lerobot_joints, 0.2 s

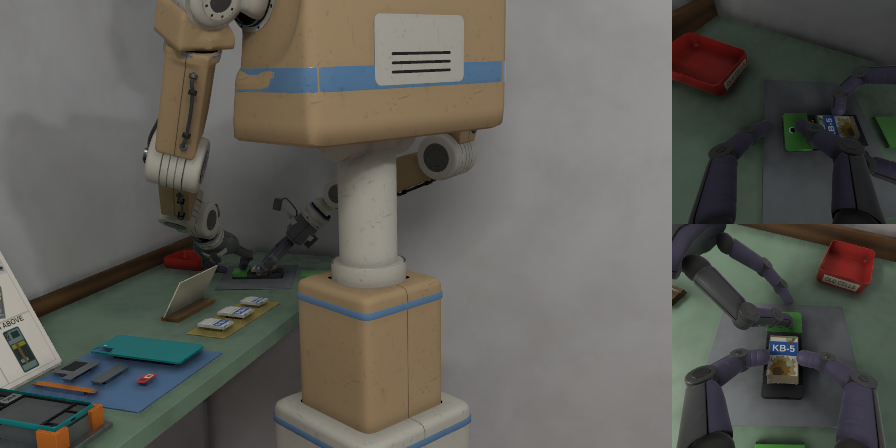R joints 5 2 -11 71 -33 -30 83, 422 -73 24, 49 54 -68, 74 -67 0, 27, tips 0 -23 131, 0 21 131. L joints 26 -1 -42 44 -21 -10 111, 464 -24 25, 47 -62 -62, -69 -70 17, 25, tips 0 21 146, 0 -21 146. Torso joints 694. Base. Camera -944 870 456, 75 -63 -20, -65 -76 -3
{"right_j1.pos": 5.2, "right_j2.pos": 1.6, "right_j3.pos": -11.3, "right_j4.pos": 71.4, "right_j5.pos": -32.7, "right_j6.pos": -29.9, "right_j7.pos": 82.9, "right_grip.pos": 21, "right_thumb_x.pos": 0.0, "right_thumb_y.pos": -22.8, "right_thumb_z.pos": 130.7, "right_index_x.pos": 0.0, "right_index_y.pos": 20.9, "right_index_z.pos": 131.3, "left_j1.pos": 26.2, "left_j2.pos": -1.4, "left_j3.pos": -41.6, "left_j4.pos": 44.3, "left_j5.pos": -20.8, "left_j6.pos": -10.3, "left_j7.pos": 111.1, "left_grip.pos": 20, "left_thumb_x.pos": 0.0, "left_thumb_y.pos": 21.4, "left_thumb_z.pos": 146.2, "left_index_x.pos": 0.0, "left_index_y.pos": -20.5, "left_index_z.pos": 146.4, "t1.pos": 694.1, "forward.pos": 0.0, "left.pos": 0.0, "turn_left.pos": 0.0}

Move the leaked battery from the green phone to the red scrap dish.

{"right_j1.pos": 4.3, "right_j2.pos": 2.2, "right_j3.pos": -10.6, "right_j4.pos": 74.4, "right_j5.pos": -34.5, "right_j6.pos": -31.7, "right_j7.pos": 84.3, "right_grip.pos": 10, "right_thumb_x.pos": 0.0, "right_thumb_y.pos": -3.8, "right_thumb_z.pos": 119.2, "right_index_x.pos": 0.0, "right_index_y.pos": -8.0, "right_index_z.pos": 112.4, "left_j1.pos": 26.6, "left_j2.pos": -3.0, "left_j3.pos": -42.9, "left_j4.pos": 40.0, "left_j5.pos": -18.4, "left_j6.pos": -10.0, "left_j7.pos": 109.5, "left_grip.pos": 22, "left_thumb_x.pos": 0.0, "left_thumb_y.pos": 24.1, "left_thumb_z.pos": 148.6, "left_index_x.pos": 0.0, "left_index_y.pos": -20.5, "left_index_z.pos": 146.4, "t1.pos": 693.3, "forward.pos": 0.0, "left.pos": 0.0, "turn_left.pos": 0.0}
